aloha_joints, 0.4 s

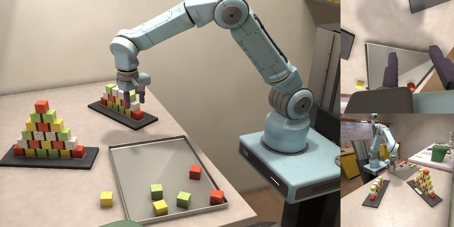R joints -2 33 -28 90 -3 72 20, 580 -151 1007, 1 0 -100, -94 -34 0, 47. Torso joints 491. Base. Camera 865 959 1543, -32 -83 -45, -93 36 0
[-0.032, 0.581, -0.482, 1.562, -0.051, 1.252, 0.353, 0.65, 0.491, 0.000, 0.000, 0.000]

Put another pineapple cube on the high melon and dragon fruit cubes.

[-0.234, 0.588, -0.494, 1.597, -0.024, 1.209, 0.618, 0.65, 0.491, 0.000, 0.000, 0.000]
